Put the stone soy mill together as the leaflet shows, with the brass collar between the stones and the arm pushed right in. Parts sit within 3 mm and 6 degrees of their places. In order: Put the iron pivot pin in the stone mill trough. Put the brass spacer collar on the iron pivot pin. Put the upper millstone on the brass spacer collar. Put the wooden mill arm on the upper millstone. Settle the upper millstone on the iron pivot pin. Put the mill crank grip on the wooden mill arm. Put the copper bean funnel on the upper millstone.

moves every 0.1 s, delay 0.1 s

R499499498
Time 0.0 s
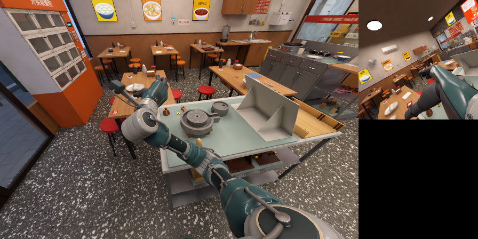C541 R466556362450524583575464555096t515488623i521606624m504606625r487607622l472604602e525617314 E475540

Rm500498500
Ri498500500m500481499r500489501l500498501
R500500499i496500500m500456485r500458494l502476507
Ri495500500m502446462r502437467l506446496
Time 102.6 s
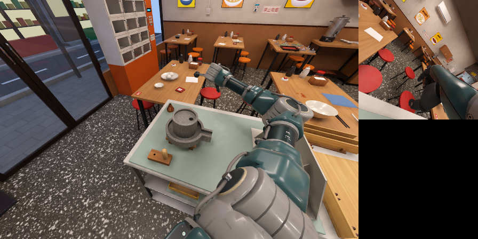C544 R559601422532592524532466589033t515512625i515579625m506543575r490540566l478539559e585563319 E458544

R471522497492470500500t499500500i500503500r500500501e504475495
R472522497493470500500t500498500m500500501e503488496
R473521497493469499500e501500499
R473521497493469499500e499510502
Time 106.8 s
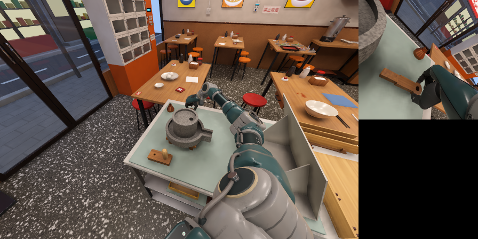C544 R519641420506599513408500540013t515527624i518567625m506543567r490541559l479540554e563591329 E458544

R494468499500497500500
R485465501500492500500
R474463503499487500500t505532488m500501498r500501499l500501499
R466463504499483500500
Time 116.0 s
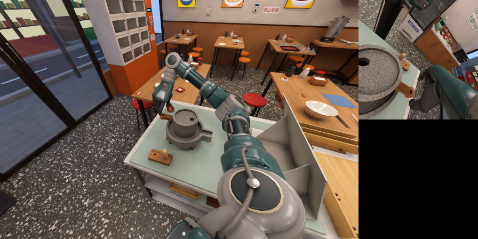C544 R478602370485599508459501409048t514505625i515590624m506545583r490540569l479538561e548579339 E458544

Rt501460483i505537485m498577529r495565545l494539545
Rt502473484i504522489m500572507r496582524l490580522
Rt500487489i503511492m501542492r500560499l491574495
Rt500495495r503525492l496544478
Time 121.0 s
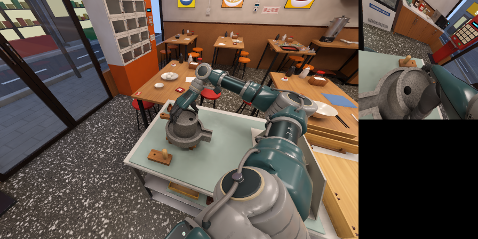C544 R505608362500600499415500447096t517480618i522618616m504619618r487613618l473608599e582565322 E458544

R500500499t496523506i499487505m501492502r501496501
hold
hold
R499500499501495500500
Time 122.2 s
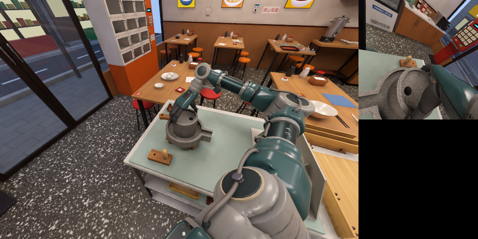C544 R505608362500600500416500445096t514480618i522618616m504619618r488614617l472609599e581566323 E458544

R499500499500501500500
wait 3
R499499499t498511504i499494502m500496501r500498501l500501499
Rt499500500i500500501m500500501r500500501l500500501
Rt498500499i500501499m500501499r500501499l500501499
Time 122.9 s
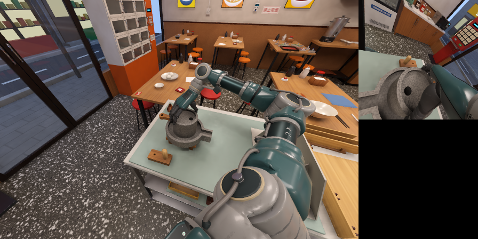C544 R505608362500600499416499446096t514478618i522618616m504619618r488614617l473608600e581566323 E458544

Rt502499499i500502498m500502498r500502498l500503498
Rt500498499i500502498m500502498r500502498l500504497
R500497498t500497499i500503498m500503498r500503498l500503498
R500493498t498490493i499508494m500508494r500511492l500506495
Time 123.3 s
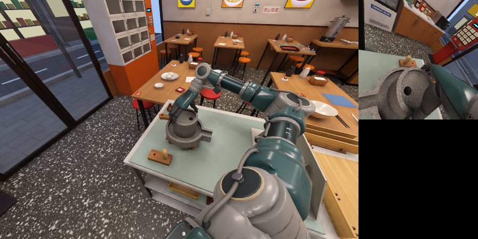C544 R505608362500600499416499446096t516476616i522621614m504621616r488616616l473611597e582566322 E458544

R500488498t498489489i499508493m500508493l497514486
R500481499t500493493i499505496m500505495r500508494
R500475499t501497497r500505496l498506493
R500476498
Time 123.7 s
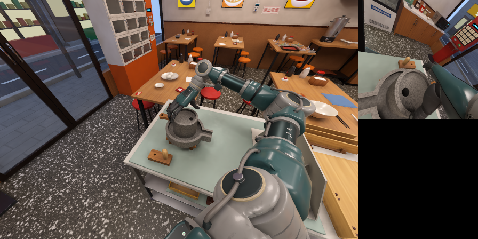C544 R505602362500600500416499446096t514465607i521629608m504629609r488627608l470624585e581566323 E458544

R500483498
R500491498
hold
hold
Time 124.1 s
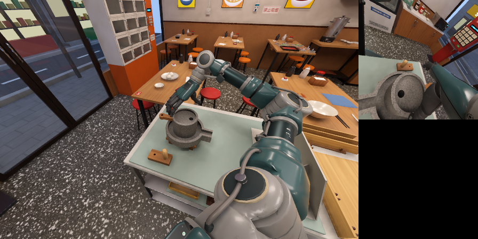C544 R505596361500600499416499446096t515464607i521629608m504629609r488630606l470624584e580566323 E458544

hold
Rt500501501i499499501m500499501
Rt500505505i498494506m499485506r500491504l500499502
Rt501512510i496486511m500442501r499458510l502480516
Rt499518512i495484511m501423477r501421487l506439517
Rt501517510i496483509m502440461r502427463l509421487
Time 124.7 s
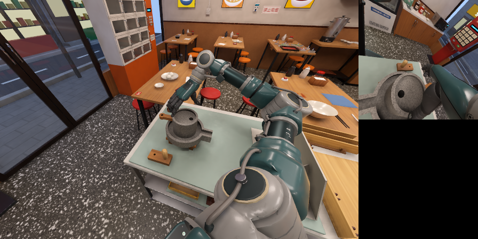C544 R505596361500600499416499446096t515476617i517617618m505570608r490580613l472596603e580566323 E458544

Rt500512506r500460457l506442459
Rr501489473l503479463
Ri500498501m501498494r501498492l501497485
Rr501500498l501500498
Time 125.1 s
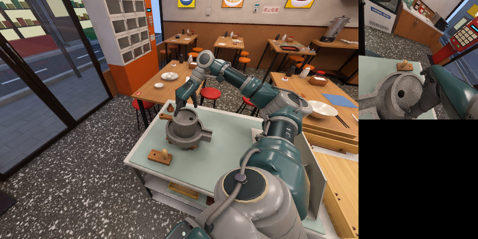C544 R505596361500600499416499446072t515488623i515606623m506544576r490540569l478539563e580566323 E458544

Rr500500498l501500498
Rr500500498
Rr500500498
Rr500500498l500500498
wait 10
R499498498501499500500t500502501i500496501
R496495492502497501500t500511502i500489502
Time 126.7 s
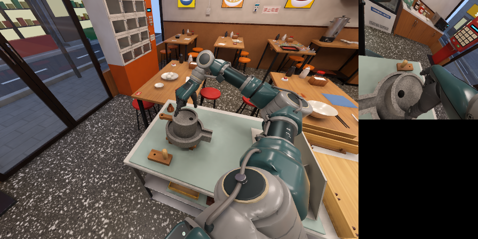C544 R505596361500600499416499446071t515488623i515605624m506544574r490540566l479539560e580566324 E458544

R492491484503493503500t500516501i500485501
R486488472504488505500t500512500i500487500
R481486463505483506500t500507500i500489500
R477489457506480507500i500488500
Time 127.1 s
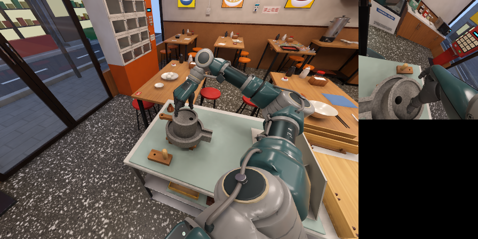C544 R500592354495600504424499435047t515504627i515588625m506544574r490540566l479539560e581565323 E458544

R476496454506479508500t500502498i500495500
R477509456506480508500t500508499i500495500
R479521460506481508500t500511500
R483534467505484507500t500503500i500494500l500500499
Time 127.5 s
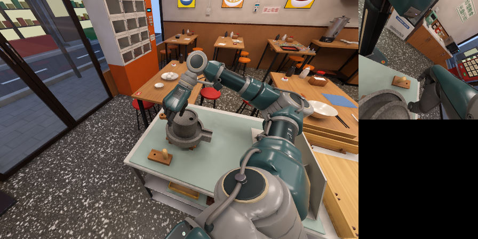C544 R490593336482598510446499416037t515509624i515579625m506544574r490540566l479539560e581566323 E458544

R486542474503488505500t501510499i501486498m500500498r500501498l500500498
R490544480502491504500t500503500i500501500m500500501r500500501l500500499
R492540484502493503500m500500501r500500501e500502500
R495530489502495502500l500500501
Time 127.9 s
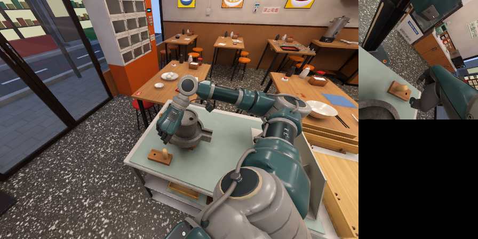C544 R485610327473596511461500408027t515517624i515573625m506543574r490540566l478539559e581568323 E458544

R496519493501497502500
R498511495500498501500
R499505496
hold
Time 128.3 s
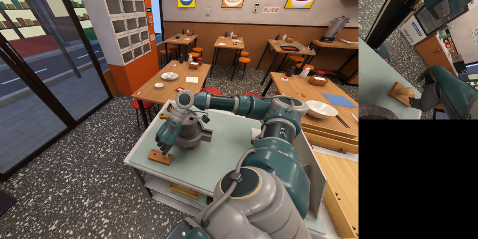C544 R483618324471595511465500406030t515516624i515578625m506544574r490540566l478539560e580569323 E458544

hold
R500500499
hold
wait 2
R498508501t500502500i500499500
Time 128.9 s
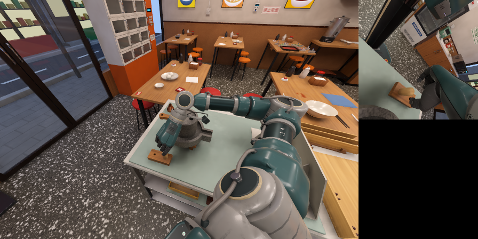C544 R483618324471595511465500406030t515516624i515578625m506544574r490540566l478539560e580569323 E458544

R496517503t500507499i500494499m500500499r500500499l501500499
R494522503500499501500t500503500i500498500m499500500r500500499l501500500
R494521502t500504500i500496500m500500499
R494520501t500499500i500501500m500500501r500500501
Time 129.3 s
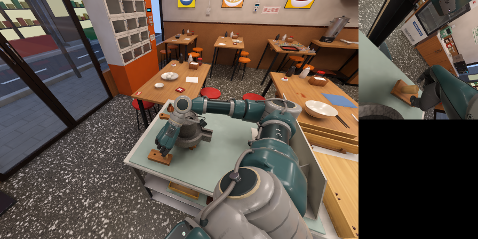C544 R481626326470595511466500406024t515520624i515574625m506543574r490540566l479539559e578573325 E458544

R494517501t500501500i500498500
R496511500t500504500i500496500
Rt500504500
R500501499t500504500i500496500
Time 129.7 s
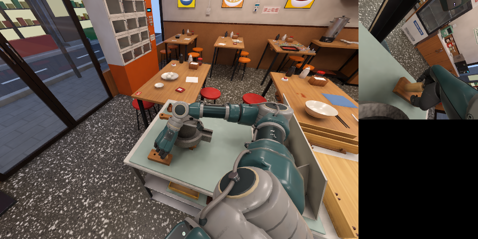C544 R480631326470595511466500406019t515523624i515571625m506543575r490540566l479539560e577576325 E458544

Rt500503500i500496500
Rt500503500i500496500
Rt500503500i499500500
Rt500504500i500501500
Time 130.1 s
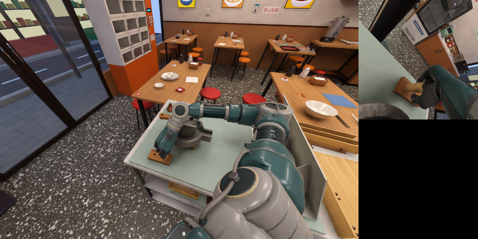C544 R480631326470595511466500406014t515527624i515568625m506543575r490540566l479539560e576576325 E458544

hold
Rt500504500
hold
Rt500499500
Rt500507498i500491498m500500498r500500498l500500499
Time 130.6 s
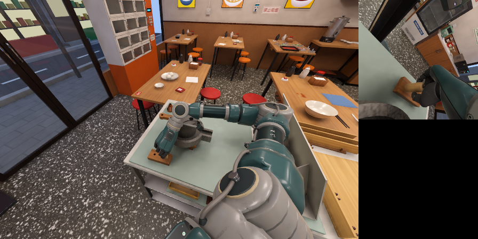C544 R480631326470595511466500406011t515530624i515570625m506544575r490540566l479539560e576576325 E458544

R500498498t501512497i501486497m500500497r500500497l500500497
R500490498t501512497m500500497r500500497l501500497
R500481499500501500500m500500497r500500497
R499473503500503500500t500507498i501494498m500500497r500500497l501501497
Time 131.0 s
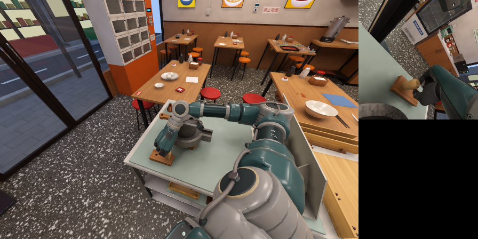C544 R480627326470595511465500406000t516541622i516557623m506544571r490540563l479539557e577575325 E458544

R498467509500507500500t500507498i501494498m500500497r500500497
R497462517500512500500t499492503i499507503m500500504r500500504l499500504
R498473514500510500500t499495503i499505503
Rt499497502i499503502
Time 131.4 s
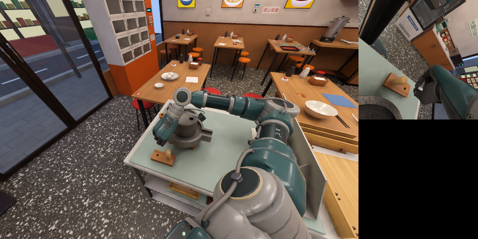C544 R479614332472595514454500411000t515538623i516560625m506543573r490540565l478539559e578572325 E458544

Rt500502501i500497501m500500502
R500499499t500504500i500496500
R500499498t500504500i501495500
R501500497t500493500i500503500
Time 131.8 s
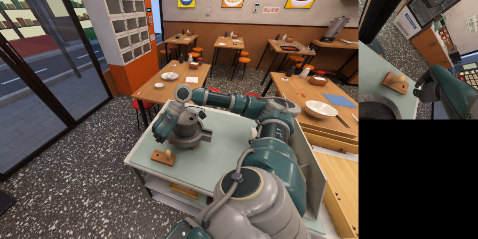C544 R479614332472595514453500412000t515541624i516556626m506543574r490540566l478539560e578571325 E458544

R506503492501498501500t500486500i499510500
R513505486502497503500t500482500i499515500
R520508479502495505500t500483500i499516500
R522509478502495505500
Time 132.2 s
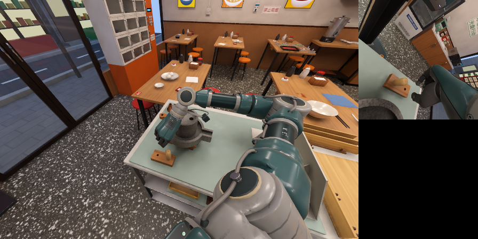C544 R484616327468593515457500410019t515523624i515571626m506543575r490540566l478539560e584564321 E458544

R517507482502496504500t500494500
R511505488502497503500
R506503493501498502500
R503501495
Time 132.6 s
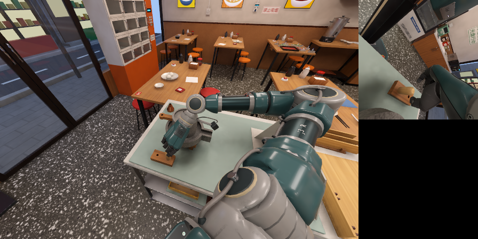C544 R489618322463591516461500408027t515518624i515576626m506543575r490540566l478539560e589555316 E458544

hold
hold
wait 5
R499500499
hold
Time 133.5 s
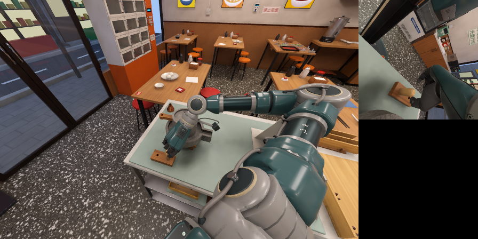C544 R489619322462591516461500408027t515517624i515576626m506543575r490540566l478539560e589555315 E458544

hold
R497508500500499500500t500502500i500498500
R493516502t500504500i500496500m500500499
R491520503t501509499i501491499m500500498r500500498l501500498
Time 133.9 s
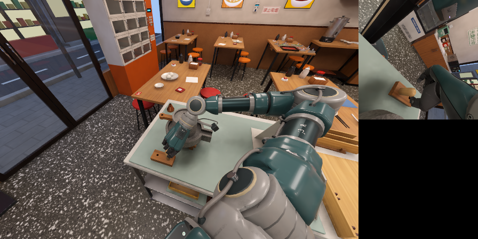C544 R488622323462591515462500407025t515519624i515575626m506543574r490540566l478539560e587558317 E458544

R491520503t500502500i500497500m499500500r499500500l501500500
R492519501t500498500i500501500m500500501r500500501
R493516501r500500501
R496510500t500498500
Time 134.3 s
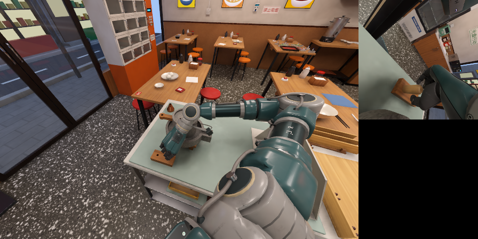C544 R485630324462591515462500407022t515521624i515572625m506543574r490540566l479539560e584565320 E458544

R498505500
R499502499
hold
hold
hold
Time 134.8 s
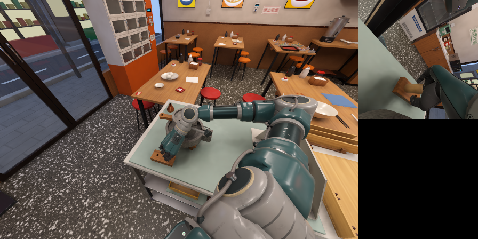C544 R484631324462591515462500407023t515520624i515573625m506543574r490540566l479539560e584566321 E458544

hold
R500500498
R501500498t500503500i500497500
Rt500505500i500495500
R500500498
Rt500504500i500495500
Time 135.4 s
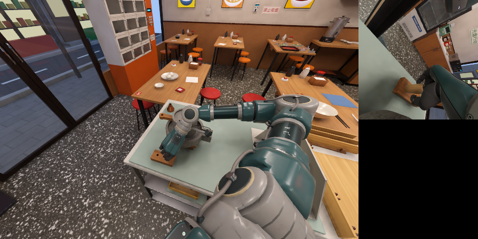C544 R484631324462591515462500408017t515524624i515569625m507543574r490540566l479539560e584566320 E458544

Rt500503500i500495500
Rt500503500i500495500
Rt500504500i499500500
Rt500499500i500498499
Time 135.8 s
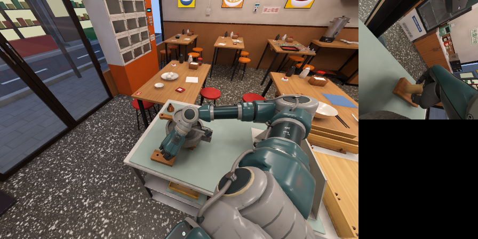C544 R484631324462591515462500407013t515527624i515566626m507543574r490540566l479539560e584566320 E458544

Rt500506499i501491498m500500499r500500499l500500499
Rt501513496i503484495m500500497r500500497l500500497
Rt501518495i503480494m500500497
Rt501515496i502484495m500500497r500500497l501500497
Rt500509498i501490498m500500497r500500497
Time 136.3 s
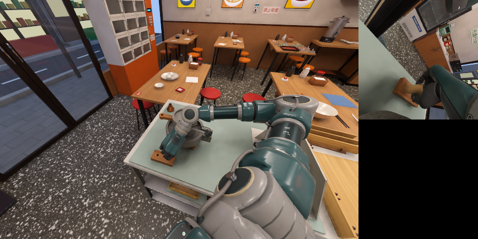C544 R484631324462591515462500407010t515528624i515563625m507543571r490540563l479539557e584566320 E458544

Rt500507498i501493498m500500497r500500497l501501498
Ri501492498m500500497r500500497l500500498
R500498499m500500497r500500497l500500498
R500490499m500500497l500500498
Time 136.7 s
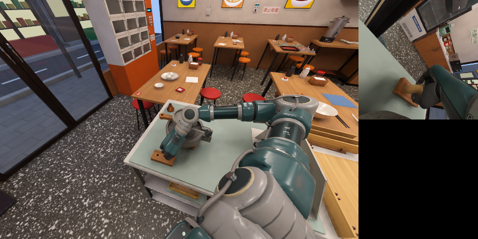C544 R484631324462591515462500407011t515527624i515564625m507543567r490540560l479540554e584566320 E458544

R499481499
R498473503501503500500m500501498r500501499l500501499
R497467509500507500500
R495461518500512500500
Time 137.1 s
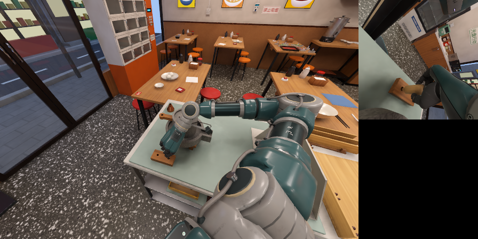C544 R484623325463591517459500409012t515527624i515564625m507544564r490540558l479540552e585562319 E458544

R493458526500517500500m500501499r499501499l500501499
R491456531500520499500
R490456534500522499500
R489460536500524500500r500502499
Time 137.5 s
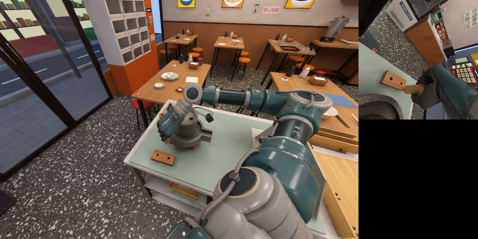C544 R481605337469592525438500421012t515527624i515564625m507545563r490541557l478542551e584562320 E458544

R489464540500526500500t501509498
R488473543500528500500
R487481546500530499500t501511498i502489497
R487490546500530499500t501513497i502487496
